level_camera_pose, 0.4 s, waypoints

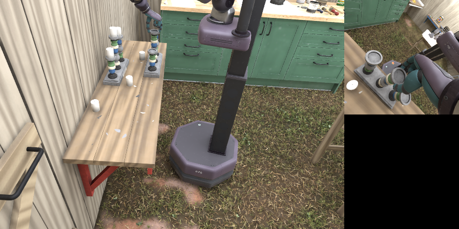R -74 575 1498, 0 100 1, 97 0 25, 35, tips 16 12 125, 16 77 125, 6 45 62, -10 43 56, -22 42 51. Base. Camera 1625, 4 64 77, 100 -6 0
R482644624500600501597500525035t500500500i500500500m500500500r500500500l500500500 B500500500

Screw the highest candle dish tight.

R482643624500600500594500535040t501495500i500505500r500499500
